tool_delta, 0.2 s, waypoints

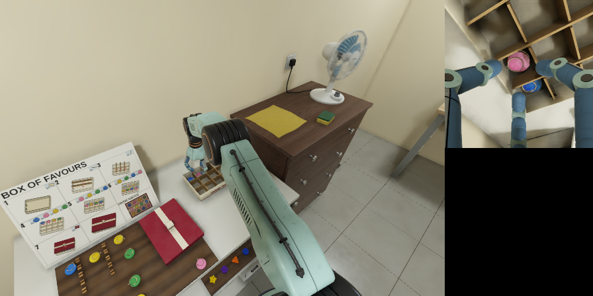R -114 718 684, 0 100 0, -34 0 -94, 45, tips 0 -31 147, 26 15 147, -26 15 147. Base. Camera 779, 0 65 76, 100 0 0

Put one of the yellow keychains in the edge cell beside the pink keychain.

R498521489500500511501t500500500m500500500 B500500500
